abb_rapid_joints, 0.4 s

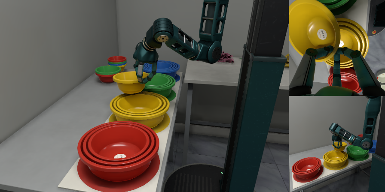R joints -48 -3 125 -54 -106 -117, 341 122 169, 15 -12 -98, -78 60 -19, 6, tips 0 -19 152, 6 4 151, -6 4 150. Torso joints 751. Base. Camera 119 992 495, 22 -89 -40, -97 -24 -1
MoveAbsJ [-48.3,-3.4,124.6,-53.9,-106.3,-117.2], vmax, fine, tool0;
g_MoveTo 5.7;
Set_thumb [0.0,-19.3,152.4];
Set_index [6.1,3.5,151.4];
Set_middle [-6.2,3.6,149.9];
Set_torso [751.4];
Set_base [0.0,0.0,0.0];

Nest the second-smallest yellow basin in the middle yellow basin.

MoveAbsJ [-65.0,-5.8,123.4,-53.2,-108.2,-111.1], vmax, fine, tool0;
g_MoveTo 0.0;
Set_thumb [0.0,-3.4,144.5];
Set_index [-2.4,-6.0,145.4];
Set_middle [5.8,-4.4,141.9];
Set_base [-0.1,0.0,0.0];
